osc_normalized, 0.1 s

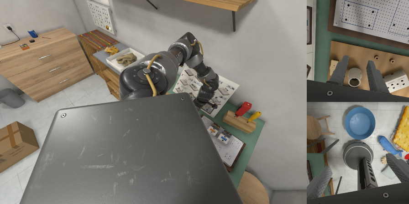R 310 -400 545, 0 0 -100, -64 -77 0, 110. L 446 475 108, 0 0 -100, -82 -57 -1, 37. Base. Head 80 52. Camera 63 74 822, 11 60 -79, 98 -17 0

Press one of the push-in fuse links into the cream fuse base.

[0.000, 0.000, 0.000, 0.000, 0.000, 0.000, -1.00, -0.120, 0.115, -0.007, 0.000, 0.000, 0.000, 0.32, 0.000, 0.000, 0.000, 0.000, 0.000]
